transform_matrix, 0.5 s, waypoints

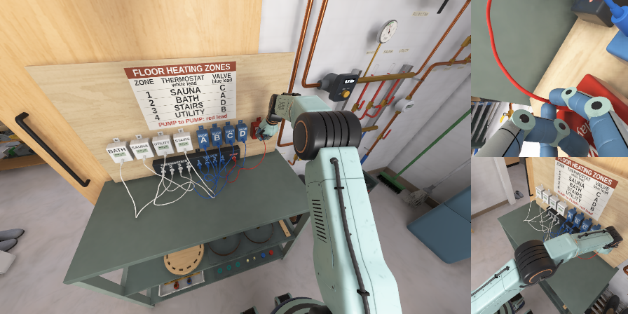R 688 -162 188, 37 0 -93, 93 0 37, 15, tips 0 28 102, 10 2 146, -6 3 145. Base. Camera 53 186 684, 72 -21 -66, -28 -96 0
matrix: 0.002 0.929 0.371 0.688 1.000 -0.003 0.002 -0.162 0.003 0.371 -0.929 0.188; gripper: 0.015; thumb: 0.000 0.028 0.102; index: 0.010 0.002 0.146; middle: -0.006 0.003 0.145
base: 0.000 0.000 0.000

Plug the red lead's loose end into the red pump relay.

matrix: 0.002 0.929 0.370 0.688 1.000 -0.003 0.002 -0.162 0.003 0.370 -0.929 0.187; gripper: 0.027; thumb: 0.000 0.028 0.100; index: 0.020 0.006 0.145; middle: -0.016 0.007 0.144
